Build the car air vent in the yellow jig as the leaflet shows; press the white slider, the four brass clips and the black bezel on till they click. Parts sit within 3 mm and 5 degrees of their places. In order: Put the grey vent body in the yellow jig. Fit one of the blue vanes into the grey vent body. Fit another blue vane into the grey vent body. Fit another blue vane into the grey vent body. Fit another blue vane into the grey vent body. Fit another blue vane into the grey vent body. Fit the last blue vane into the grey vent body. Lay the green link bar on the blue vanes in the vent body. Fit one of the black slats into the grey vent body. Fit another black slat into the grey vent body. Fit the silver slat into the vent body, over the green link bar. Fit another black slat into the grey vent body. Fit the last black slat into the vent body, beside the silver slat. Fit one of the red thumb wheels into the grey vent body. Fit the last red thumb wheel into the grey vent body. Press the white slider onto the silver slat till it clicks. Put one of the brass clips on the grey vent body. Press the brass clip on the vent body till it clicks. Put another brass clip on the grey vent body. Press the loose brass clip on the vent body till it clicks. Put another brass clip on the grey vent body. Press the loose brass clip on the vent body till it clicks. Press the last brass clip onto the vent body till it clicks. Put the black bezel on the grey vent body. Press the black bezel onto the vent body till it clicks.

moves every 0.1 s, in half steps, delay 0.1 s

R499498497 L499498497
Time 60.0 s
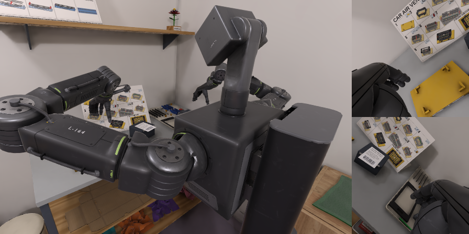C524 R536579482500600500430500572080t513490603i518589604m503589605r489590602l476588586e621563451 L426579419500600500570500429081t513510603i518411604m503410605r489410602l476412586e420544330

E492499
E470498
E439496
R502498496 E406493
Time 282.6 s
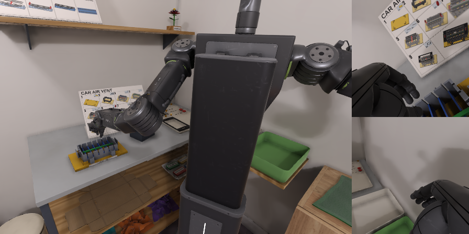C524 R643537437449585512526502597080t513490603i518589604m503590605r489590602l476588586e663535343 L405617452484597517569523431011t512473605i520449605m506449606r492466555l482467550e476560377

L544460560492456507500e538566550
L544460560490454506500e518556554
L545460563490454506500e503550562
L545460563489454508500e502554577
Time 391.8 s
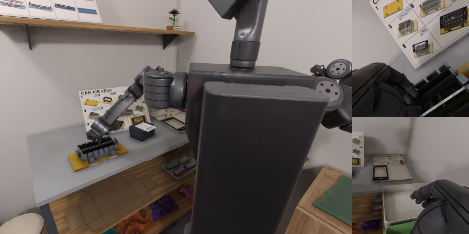C524 R613557425448585494491502600080t513490603i518589604m503590605r489590602l476588586e665555343 L399630451487598518568522430010t513472604i519448605m506449605r492466554l482466549e468543447

L504462502482514490500t499500500i500501500r500500501l501501501
L503476500485510493500t500499500
hold
Lt500499500
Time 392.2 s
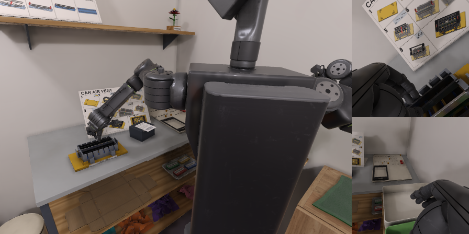C524 R614557425448585494491502600080t513490603i518589604m503590605r489590602l476588586e665555343 L400624451492599510564512424012t513473604i519449605m506449605r492466555l482467550e468536447

L499498499
hold
hold
L497506497510500504500
L494512497520500509500
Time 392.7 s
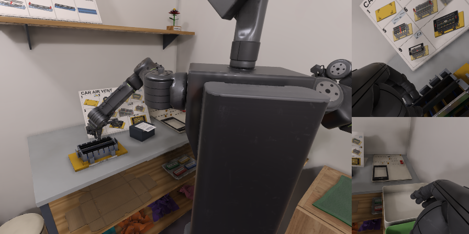C524 R614557425448585494491502600080t513490603i518589604m503590605r489590602l476588586e665555344 L400624451493599508564511424010t513472604i519449605m506449605r492466555l482467550e468535447

L494520497520500509500
L494524497514498506500
L497528497
L499528499e490520496
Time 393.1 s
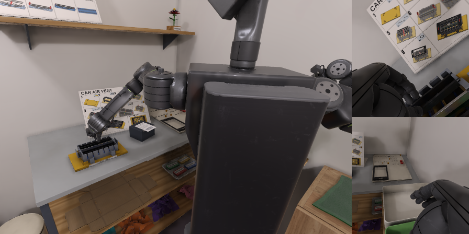C524 R614557425448585494491502600080t513490603i518589604m503590605r489590602l476588586e665555343 L400627452489598517563521425010t513472604i519449605m506449605r492466555l482467550e467541447

Le494514497
hold
L500502497
hold
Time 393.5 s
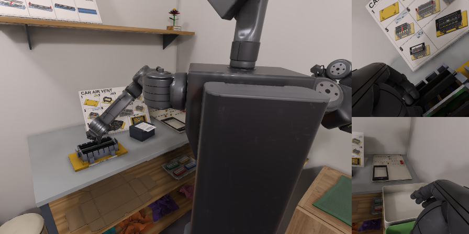C524 R613557425448585494491502600080t513490603i518589604m503590605r489590602l476588586e665555344 L399630452488598518563522426010t513472604i519449605m506449605r492466555l482467550e466544447

Lt500498500i500502500m500503500
Lt500496500i500505500m500505500
Lt500496500
Lt500496500i500505500m500505500
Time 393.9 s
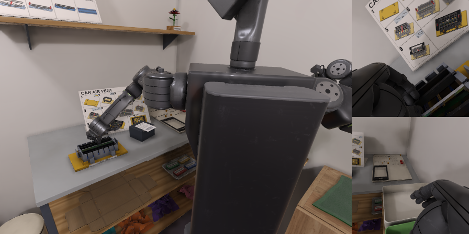C524 R614557425448585494491502600080t513490603i518589604m503590605r489590602l476588586e665555344 L399630452488598518563522426005t513470604i520452605m506453605r492466555l482467550e467544447

Lt500496500i500505500m500505500
Li500505500m500502500
Lt500496499i500502499m499502499
Lt501491496i499503498m499504497r500500498l500500498
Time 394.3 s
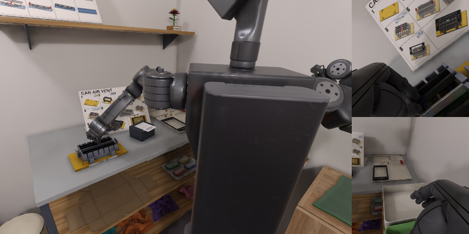C524 R614557425448585494491502600080t513490603i518589604m503590605r489590602l476588586e665555344 L399630452488598518563522426000t513468605i520455606m506455606r492466555l482467550e467544447

Li499503497
Lt501488496i499504498m500506498r500500497
Li499505498l501500498
Lr500500498
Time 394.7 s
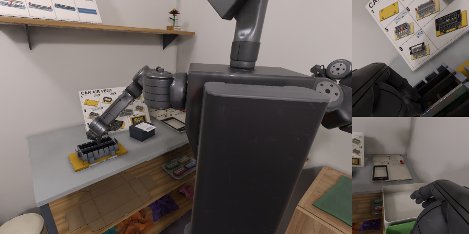C524 R614557425448585494491502600080t513490603i518589604m503590605r489590602l476588586e665555344 L399630452488598518563522426000t513467604i520456605m505456605r492466553l482467548e467544447

Lm499506497r500500498l501500498
hold
Lr500500498l500500498
L500494500t501491498i499505498m499505498r499500498
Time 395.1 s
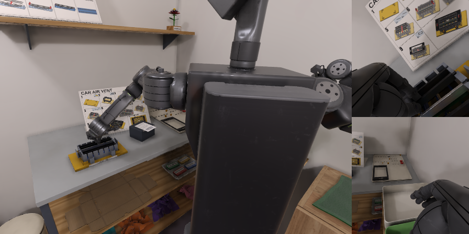C524 R614557425448585494491502600080t513490603i518589604m503590605r489590602l476588586e665555344 L399630452488598518563522426000t513467605i520456606m506456606r492466551l483467546e467544447

L500482500t501493498i499504498r499499498l500499499
L499472499t501493498m500504498l500499500
L500468497t501494498i499503499r500499500
L500474497m500503498r500499501l500500501
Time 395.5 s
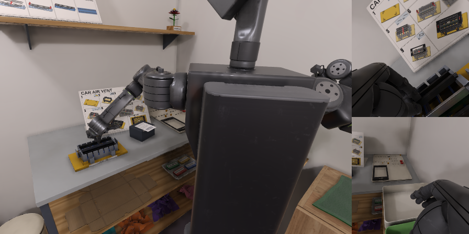C524 R613557425448585494491502600080t513490603i518589604m503590605r489590602l476588586e665555344 L399627452488598518563522426000t513468605i520456605m506456606r491466549l482466545e467541447

Li499503499m499503499r500500502
L499492499t500494498m499502499r500500502l500500502
Lt500495499e496496498
Li500502499r500500501
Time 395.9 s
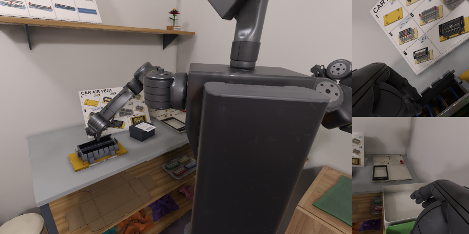C524 R614557425448585494491502600080t513490603i518589604m503590605r489590602l476588586e665555344 L399625452488598518563522426000t513468605i520456606m505456606r492466551l482466546e468540447

Lr500500501
L502500496
L504502493498502504500r500500501l500500501
L509502489494502508500
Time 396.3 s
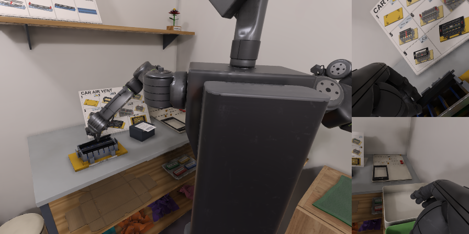C524 R613557425448585494491502600080t513490603i518589604m503590605r489590602l476588586e665555343 L399625452488598518563522426000t513468605i520456606m505456606r492466552l482466547e467539447

L512504486493502510500
L512502486493500510500
L509502489
L504500493497500503500
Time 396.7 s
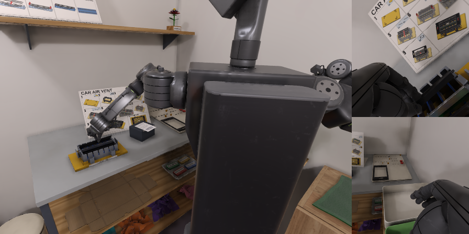C524 R614557425448585494491502600080t513490603i518589604m503590605r489590602l476588586e665555343 L401625450484597515562522425000t513468605i520456606m505456606r492466553l482466548e471541448

hold
hold
hold
L499502499499500501500
L499504501
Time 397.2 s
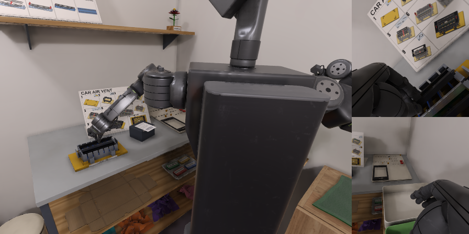C524 R614557425448585494491502600080t513490603i518589604m503590605r489590602l476588586e665555343 L401625449482597514561522424000t513468605i520456606m505456606r492466553l482466548e472541448

L497508503
L496510504
L493514507e493508498
L491518508e489510497
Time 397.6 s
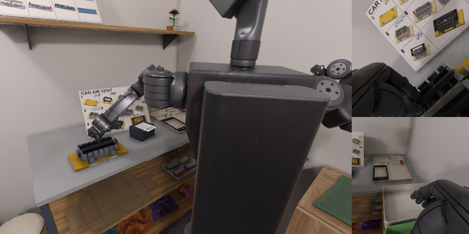C524 R614557425448585494491502600080t513490603i518589604m503590605r489590602l476588586e665555343 L401627450482597513561522424000t513468605i520456606m505456606r492466553l482466548e472543448

L490520510
L491518508
L494512506
hold
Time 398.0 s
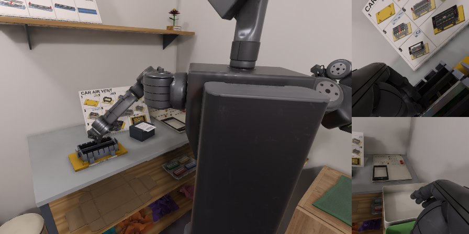C524 R614557425448585494491502600080t513490603i518589604m503590605r489590602l476588586e665555343 L399630452482597513561522424000t513468605i520456606m505456606r492466553l482466548e470545448

hold
L499500499
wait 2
Lt500497499i500501500m500501500
Lt500499500i500499500m500500501
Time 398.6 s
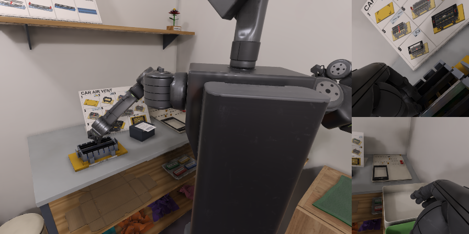C524 R614557425448585494491502600080t513490603i518589604m503590605r489590602l476588586e665555343 L399631452482597513561522424000t513468605i520456605m505456606r492466553l482466548e470545447

Lt500501500m500499500
Lt500502500i500498500m500498500
Lt500502500i500497500m500497499
Lt500503500i500497500m500497500
